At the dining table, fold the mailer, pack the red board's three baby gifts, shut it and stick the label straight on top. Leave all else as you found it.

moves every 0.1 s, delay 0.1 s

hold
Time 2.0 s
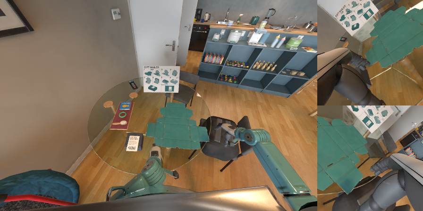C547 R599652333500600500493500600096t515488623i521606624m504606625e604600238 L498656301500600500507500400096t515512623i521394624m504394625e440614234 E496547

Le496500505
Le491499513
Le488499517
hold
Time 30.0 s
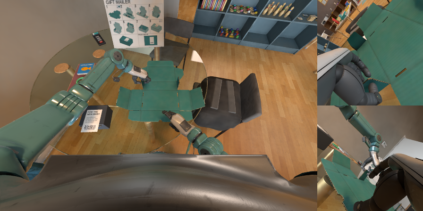C562 R512624303459576550452436559040t515510624i515585625m506543575e586599207 L477630364499599510400500493006t518468606i518438608m506457574e424581296 E500562

Rt500501500i500498500m500500499 Lt500499500i500505500
Rt500503500i500496500 Lt500498500i500505500
Rt500499500i499500500m500500501 Lt500497500i500505500
Rm500500501 Lt500496500i501505500
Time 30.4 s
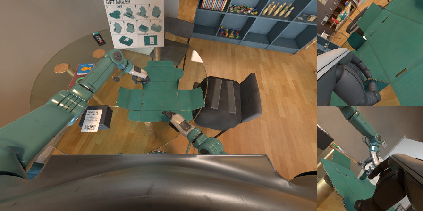C562 R512624302459577550452436559035t515513624i515582625m506544574e586599206 L477630364499599510400500493001t517466606i519444608m506457574e424581296 E500562

Lt500501500i500500499
Lt501497498i501502498m500500498
Lt501492495i501507495m500500497
Lt502486493i503512493m500500497
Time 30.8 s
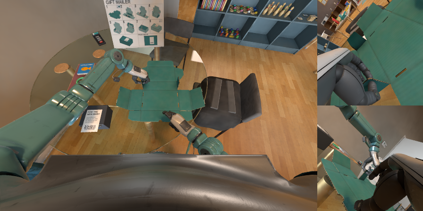C562 R512624302459577550452436559036t515512624i515582625m506543575e585599206 L477630364499599511400500493000t518465606i519447606m506456574e424581296 E500562

Ri501500500 Lt501487493i502510494m500500497
R500501500 L500498500t502486492i503511493m500500497
R500509499 L502491500502500500500t502486492i503512493m500500497
R500516499 L504480500505500500500t502485492m500500497
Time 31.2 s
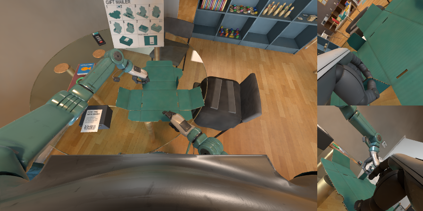C562 R512625302459576550452436559036t515512624i515582625m506544575e586599207 L477629364499599511400500493000t518463605i519449606m507456569e423581296 E500562

R500518501 L508470499508500500500i503513492m500500497
R500515503 L511463499510500501500
R500510506 L513463499510500501500i503513491m500500497
R500505510 L513467499509500501500
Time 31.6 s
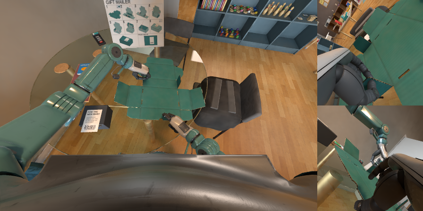C562 R512632303459577550452436559036t515512624i516582625m506544575e587600210 L480616364498597523400500493000t518463606i519449607m507456566e420580295 E500562

R500502515 L508480500506500500500
R500500518 L503492500m500499498
R500500518
R500500515 L500501500
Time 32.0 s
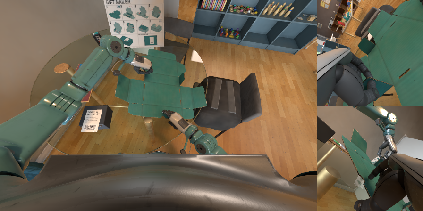C562 R512632310459577550452436559036t515512624i516582625m506544575e587603216 L483609364498596530400500493000t518463606i519449607m507456563e419579296 E500562

R500499508 L497507500498500500500
L494515500496500500500
R500500500 L490526501493500499500
L488534501491500499500
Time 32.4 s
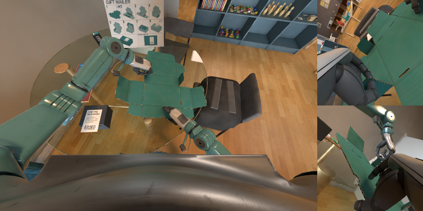C562 R512632313459577550452436559037t516512624i516582625m506544575e587603218 L481613364498597526400500493000t518463606i519449607m507455563e420580295 E500562

Rt499500500 L489536501490500499500
L491532500492500499500
L494522500494500500500
L497514500496500500500t501489494i502510493
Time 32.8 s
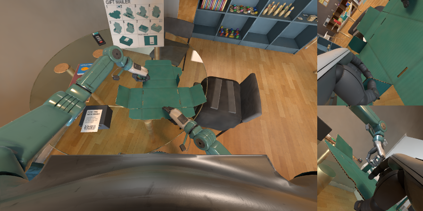C562 R512632313459577550452436559037t515511624i516582625m506544575e587603218 L477627364500599513400501493000t518463606i519449607m507455563e423581296 E500562

Lt501496498i501504498
L499503500t500501500i500499500
Lt500502500
Lt500502500i500498500
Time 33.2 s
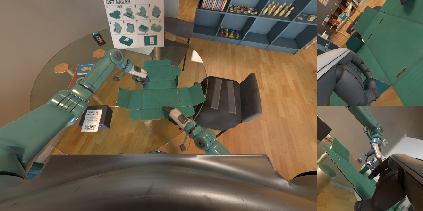C562 R512632313459577550452436559037t515511624i516582625m506544575e587603218 L477629364500599510400500493000t518464606i520449607m507455563e424581296 E500562

Lt500503500i499497500
Lt500506501i499492500m500500502
Lt500506500i499491500m500501506
Lt500502500m500502507
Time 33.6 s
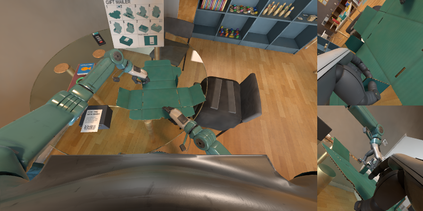C562 R512632313459577550452436559037t515511624i516582625m506544575e587603218 L476630364500599510400500493005t518469606i519442607m507455564e424581296 E500562

Lt500499500m500501507
L500497500t500501500i499496500m500500505
L500484500m500499504
L502472499t499503500
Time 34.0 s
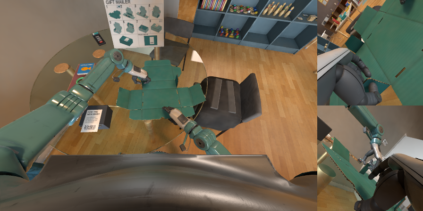C562 R512632313459577550452436559037t515511624i516582625m506544575e587603218 L477629364500599510400500493008t518470606i518436607m507457572e423580296 E500562

L512476490498499500500i500499500
L523487480495497500500i500499500
Rt501500500 L529494474494497499500e502506496
L529495474494497499500
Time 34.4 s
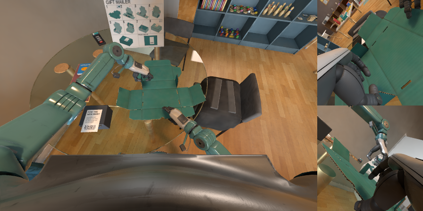C562 R512632313459577550452436559037t515511624i516582625m506544575e587603218 L483620358499600506400500490012t517472606i518434607m507456574e423581296 E500562

L523496479495498499500
L517497485497499499500
Rt500501500 L509499492498499500500
hold
